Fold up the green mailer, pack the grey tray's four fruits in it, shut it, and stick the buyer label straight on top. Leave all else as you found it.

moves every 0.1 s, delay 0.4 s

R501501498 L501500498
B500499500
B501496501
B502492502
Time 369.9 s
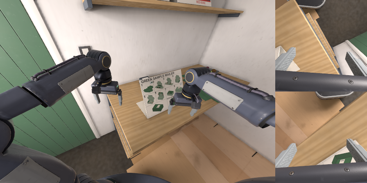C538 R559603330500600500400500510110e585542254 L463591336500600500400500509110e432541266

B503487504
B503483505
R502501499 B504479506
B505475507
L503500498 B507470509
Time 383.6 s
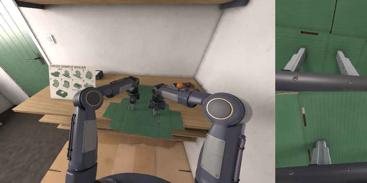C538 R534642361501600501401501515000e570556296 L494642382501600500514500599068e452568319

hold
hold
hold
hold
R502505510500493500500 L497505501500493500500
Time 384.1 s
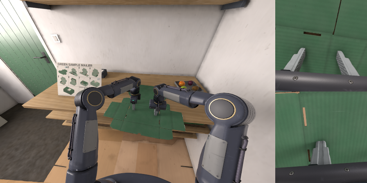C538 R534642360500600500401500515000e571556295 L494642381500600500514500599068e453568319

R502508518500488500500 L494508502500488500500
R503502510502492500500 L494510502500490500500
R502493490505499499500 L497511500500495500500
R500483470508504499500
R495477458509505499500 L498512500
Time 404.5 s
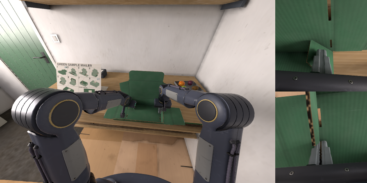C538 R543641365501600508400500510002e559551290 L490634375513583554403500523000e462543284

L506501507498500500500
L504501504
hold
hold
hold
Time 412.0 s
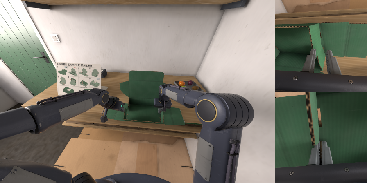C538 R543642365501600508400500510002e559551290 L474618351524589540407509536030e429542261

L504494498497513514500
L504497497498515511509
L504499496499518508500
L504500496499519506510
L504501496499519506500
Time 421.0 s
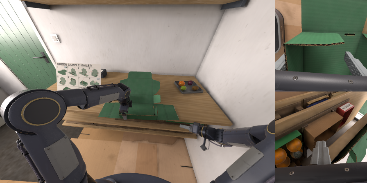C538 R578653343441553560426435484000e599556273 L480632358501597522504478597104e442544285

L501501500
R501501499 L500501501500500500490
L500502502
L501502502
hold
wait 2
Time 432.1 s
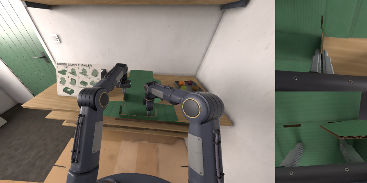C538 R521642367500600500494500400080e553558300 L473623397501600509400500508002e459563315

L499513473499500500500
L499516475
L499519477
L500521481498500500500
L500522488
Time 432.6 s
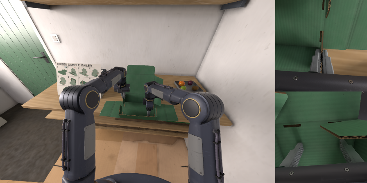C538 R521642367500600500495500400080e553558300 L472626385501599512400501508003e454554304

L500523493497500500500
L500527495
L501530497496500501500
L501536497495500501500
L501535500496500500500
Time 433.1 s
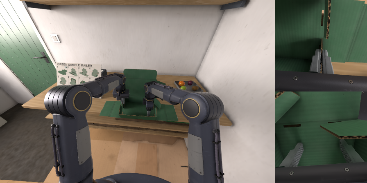C538 R521642368500600500494500400080e553558301 L471632379501599512400500508002e452551300

R501502501500500500500 L501501501500500500500
hold
hold
hold
hold
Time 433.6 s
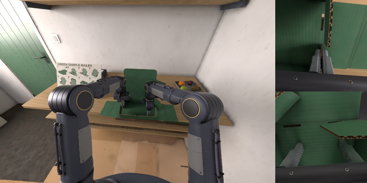C538 R521642368500600500494500400080e553558300 L472635378501599510400500508002e453551301

R501504498 L502504498
R501506498 L501506498
R501509498 L501508499
R502510497 L502511498
R505511494 L506511496
R510511491 L510511492
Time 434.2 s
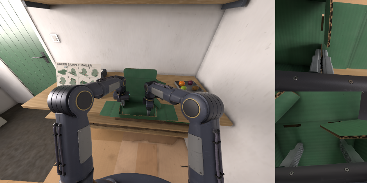C538 R521642368500600500494500400080e553558300 L472635378501599510400500507002e453551301

R516511486500501500500 L517511487499501500500
R521511483 L521511484
R523511482 L523511483499502500500
R522511482500501499500 L523511483
R519511484 L519511486
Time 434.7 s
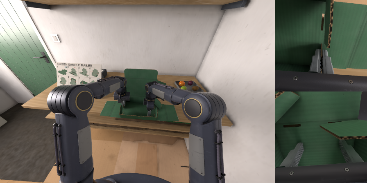C538 R524642366499600500494500400079e556557298 L474635376501599511400500508002e454551300

R515511488 L515511489
R510511492 L510511492
R507511495
hold
hold
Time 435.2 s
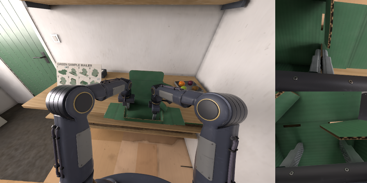C538 R531642359499600500492500400079e561553293 L482635371501599512400500509002e456549297

R505499496500500499490
R505485494500500499471
R503465494
R501451494501500501461
R508453494501501504500
R515462494501503507475
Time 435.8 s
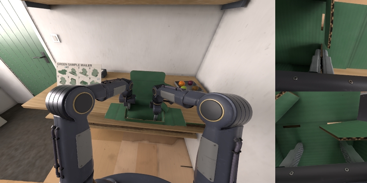C538 R533640358500600500492500400071e562552291 L483635370501599512400500509002e456549296

R522473495501506511500
R525481497502508515482
R528488498502509517500
R529493498503509517500
R529498499504509517500
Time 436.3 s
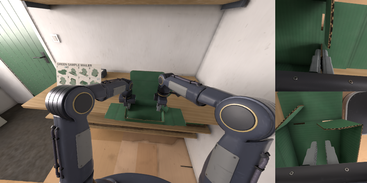C538 R537619355491600502487501401017e569547280 L483635370501599512400500509002e456549297

R528504501505510516500
R528509503506511515500
R528511503506511515500
R529513503506510515500
R528513505506510515500
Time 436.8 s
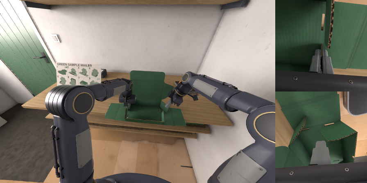C538 R551615355463592512471501404000e580546272 L483635370501599512400500509002e456549297

R523515510506511514500
R519516518506512513500
R511520531506513511500
R504522541505515508500
R490520533503516504500e493504517
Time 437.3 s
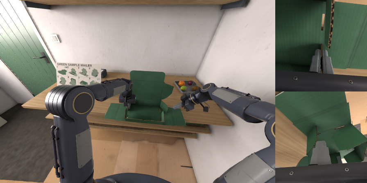C538 R564621358445578530453501412000e588548269 L483635370501599512400500509002e455549297

R479514519501516501500
R474507501499516498500
R476504489497517496500
R477502483495517496500
R478502483494517496500
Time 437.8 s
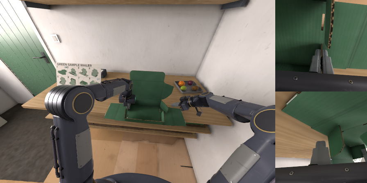C538 R563630373446569549432499426000e589552277 L483635370501599512400500509002e455549296

R478502487494518496500
R478502492495518497500
R479502497495518498500
R477502499495518499500
R477503502495518499500
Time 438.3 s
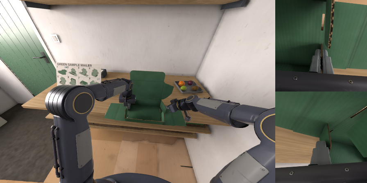C538 R551631367468576556413500451000e578544269 L483635370501599512400500509002e455549297

R480503505496518499500
R485502508496518499500
R486501510496519500500
R486501512496518500500
R487501513496516500500
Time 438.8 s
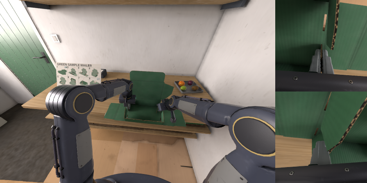C538 R541631367489581557402500482000e556541269 L483636370501599512400500508003e456549297

R490501513496510500500
R493501513497504501500
R496502510497501501500
R498502507
R499502504
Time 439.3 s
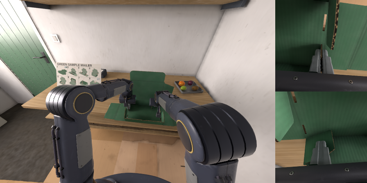C538 R534631373505585552400500510000e534545273 L483636370501599512400500508002e456549297

hold
hold
hold
R505500492502500500500
R510500483504499500500
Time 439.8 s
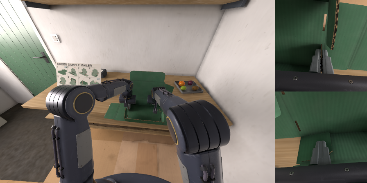C538 R532631377505587549401500511000e532547277 L483636370501599512400500508002e456549297

R514499479505494500500
R515500481505488500500
R515499486504484500500
R515499489503482500500
R516499491504481501500
R517498492504481501500
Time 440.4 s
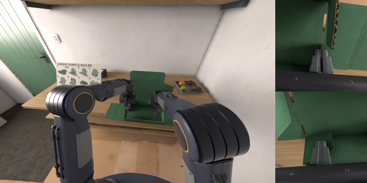C538 R536630371503584554400500505000e540543270 L483636370501599512400500508002e456549297

R519497494504482502500
R520495497504482502500
R521493498504482502500
R520488497503482501500
R517480489497489498500
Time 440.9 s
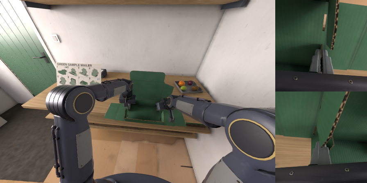C538 R543629366484580558404500473000e566541266 L483636370501599512400500508002e456549297

R512474479489497494510
R506474472486500490508
R502479472487499488522
R499487477490495487500
R496493481493492485539
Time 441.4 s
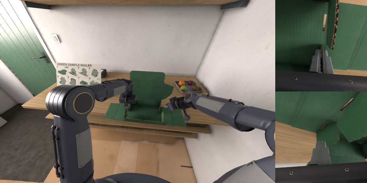C538 R551621363469579552413499450000e577542260 L483636370501599512400500508002e456549297

R494496482495490485500
R492497482496489485529
R492499482495489485500
R491499483495488485515
R492500487496487488500
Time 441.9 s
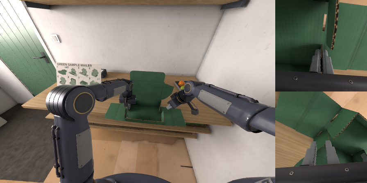C538 R551613351486592535419509443034e575540255 L483636370501599512400500508002e456549297

R493502491497485491512
R495504493497483493500
R495504494498482495512e492498503
R496504496498482496500
R495504496498482496511
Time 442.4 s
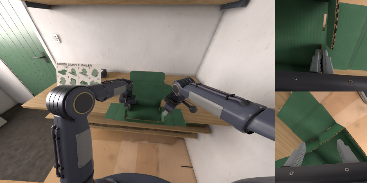C538 R546611343502596528437522426075e573540255 L483636370501599512400500508002e456549297

R496504497497482495500
R496504496498483495506
R497503497498486496500
R498503497499489498500
R499502499499494499500
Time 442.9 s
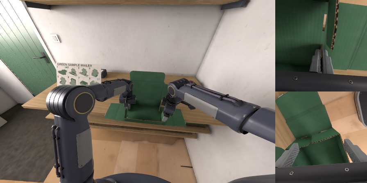C538 R543613341503597524466524409104e572540256 L483636370501599512400500508002e456549297

hold
hold
hold
hold
hold
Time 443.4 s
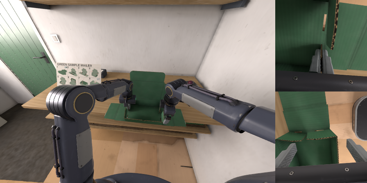C538 R542614340503598522485522404110e571540256 L483636370501599511400500508002e456549297

R502501499
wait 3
R501509500 L501506498
R501517502 L501504498
R501526506 L501502498
R500528510 L501500498
R502522516
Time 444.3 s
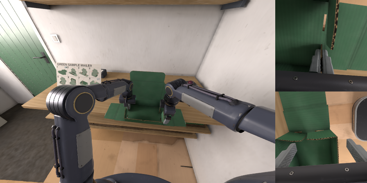C538 R542614340503598522485522404110e572540257 L483636370501599511400500509002e456549297

R503512520
R503506519
R502504514
R502502508
hold
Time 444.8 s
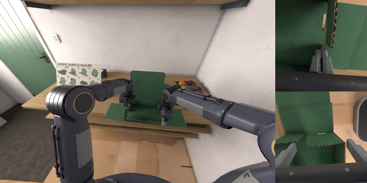C538 R542625345503598522485522404110e567541264 L483636369501599510400500509002e456549297

L502501499500501500500
hold
hold
L501503499500500500490
L501505499
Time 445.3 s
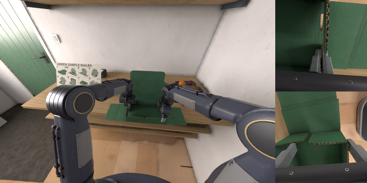C538 R543626351503598522485522404110e565541268 L483636369501599510400500509002e456549297

R503501500 L501507498
R504502501500499500500 L501508499
R506502503 L501508499
R507502503500498500500
R506504503501498500500
R505508502501498500500
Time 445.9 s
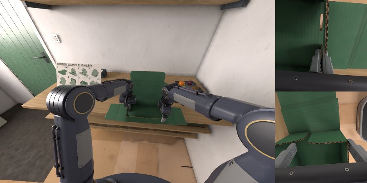C538 R543626351503598522485522404110e566541268 L483636370501599511400500509002e456549297

R503513501
R502516500
R501514500
R501514499499500500494
R501513499
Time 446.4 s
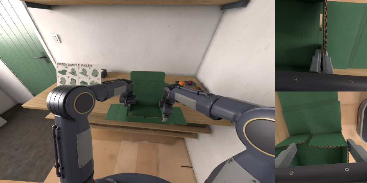C538 R545628352503597522488523403110e566542270 L483636370501599511400500509002e456549297

hold
hold
hold
hold
hold
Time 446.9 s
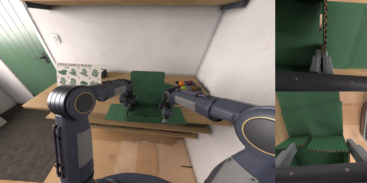C538 R545630353503596527488527404110e566542270 L483636370501599511400500509002e456549298

hold
R501513496 L501505499
R501515496 L501502499499501500520
hold
hold
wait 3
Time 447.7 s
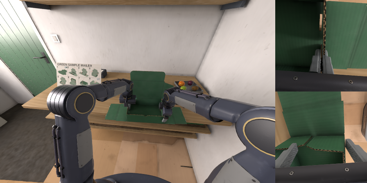C538 R545630354503596528488528405105e566542269 L483636370501599511400500509002e456549297

L501499500
L501489499500499500500
L501476499499498500508
L498463498498498500500
L495459497498498499500
L492467495500498493500
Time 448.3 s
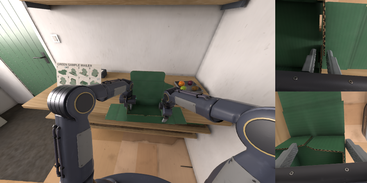C538 R545630354503596528488528405105e566542269 L483636370501599510400500510022e456549297

L489482494502499486500
L484494493504501482500
L482497492504501481500
L482499491504501481500
L481502490504501482493
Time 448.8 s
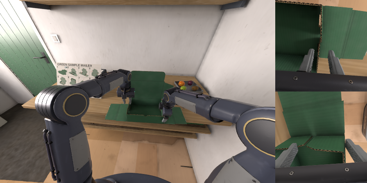C538 R545630354503596528488528405105e566542269 L481619368507599509400507506030e449546291

L473509485503501483500
L465516480503500485487
L461521477502500486500
L462523477502501486480
L463523478502501486500
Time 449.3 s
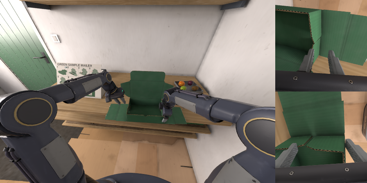C538 R545630354503596528488529405105e566542269 L471618364539591516408538510030e434544280

L461524477502501485497
L461524476502501485500
L463526477503501486495
L472529483506500488500
L481534488508498490500
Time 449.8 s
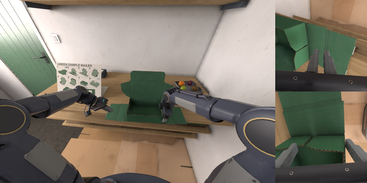C538 R545630354503596528488529405105e566542269 L451629352561577519421560512004e426545274

L494537497512496492500
R501514496 L505535506514494496500
L515526514514494501500
L520515520512494505500
L523508523511494506500
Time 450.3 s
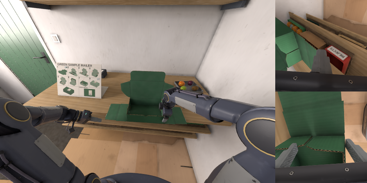C538 R546630354503596528488529405105e567542269 L436643343576559527436575518000e418551283

L521505522509494506500
L514503514506496504500
hold
hold
hold
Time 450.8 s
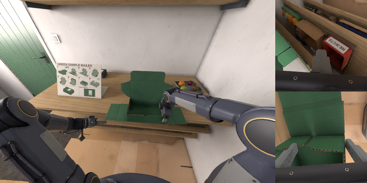C538 R546630354503596528488529405105e567542269 L444652352571553547431567527000e416554287

L501501500
L501501501
L501501502
hold
L502502501
hold
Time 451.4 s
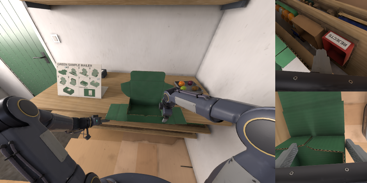C538 R546630354503596528488529405105e567542269 L446653354568553550429565528000e416554287

hold
L502487500499500500500
L502473500498501500510
L503465500496502499509
L504466500494504497526
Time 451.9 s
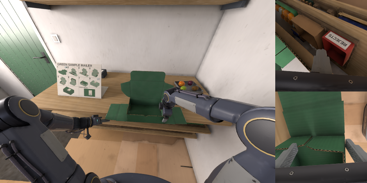C538 R546630354503596528488529405105e567542269 L446653355568553550429565528000e416554287

L506469501490506494500
L508471501487508492540
L510476501486509491532
L511480500486509491539
L513484500485509491500
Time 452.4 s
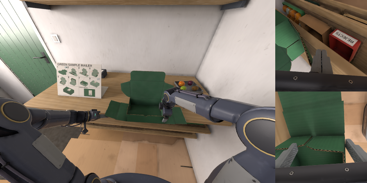C538 R546630354503596528488529405105e566542270 L448637355573554542433570525012e421549279

L516486499484510492526
L522488499484510493500
L527490498485509494506
L532491498487508495500e507506518
L534493497491505496495
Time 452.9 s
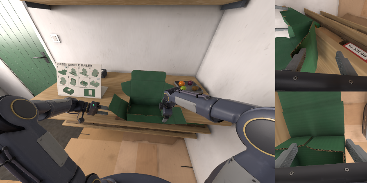C538 R546630354503596528487528405105e567542269 L453627355585550515448584514079e421551285

L535495498495503497500
L535497498498501498490
L536497498500500501500
L535499497500500505495
L530501498501500511500
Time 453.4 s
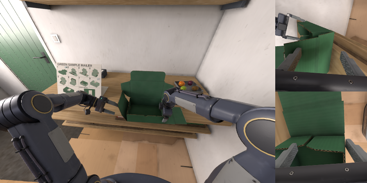C538 R545630354503596528488529405105e567542269 L468622353590544495457590503085e425552292

L525504498501500516495
L517505499502500519500
L512507499501500520495
L509508500501500520500
L507510500500501519495
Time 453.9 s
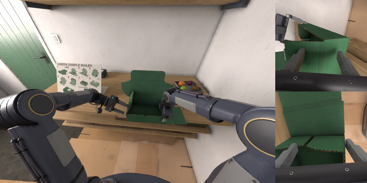C538 R546630354503596528488529405105e567542269 L483621353584555495446584503065e430549289

L505511500499502519500
L503513500498502520494
L503513500497502520500
L502514500496502519492
L500514500495503519500
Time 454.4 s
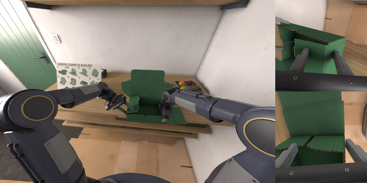C538 R545630354503596528488529405105e566542270 L487624352561579495421561505055e436546287

L501515500493503518492
L501516500492503518500
L502517500491503517496
L501517499491502517500
L501518499491501516500
